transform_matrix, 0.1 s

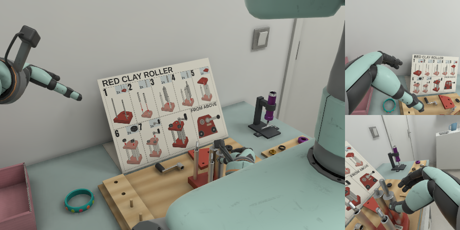R 394 -217 136, 86 -1 -51, 0 -100 1, 35, tips 13 15 105, 18 63 106, 3 63 106. L 449 148 394, 14 -81 -57, -99 -17 0, 81, tips 13 10 103, 18 -89 104, 3 -90 105. Base. Camera -91 240 614, 76 -45 -48, -51 -86 0
right matrix: 0.510 -0.003 0.860 0.394 0.008 -1.000 -0.008 -0.217 0.860 0.011 -0.510 0.136; gripper: 0.035; thumb: 0.013 0.015 0.105; index: 0.018 0.063 0.106; middle: 0.003 0.063 0.106
left matrix: 0.096 -0.986 0.138 0.449 -0.561 -0.169 -0.811 0.148 0.822 0.000 -0.569 0.394; gripper: 0.081; thumb: 0.013 0.010 0.103; index: 0.018 -0.089 0.104; middle: 0.003 -0.090 0.105
base: 0.000 0.000 0.000

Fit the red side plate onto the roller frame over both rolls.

right matrix: 0.527 0.129 0.840 0.389 0.106 -0.991 0.085 -0.227 0.843 0.044 -0.536 0.143; index: 0.018 0.064 0.106
left matrix: 0.097 -0.986 0.139 0.450 -0.562 -0.169 -0.810 0.148 0.822 0.001 -0.570 0.394; middle: 0.003 -0.089 0.105
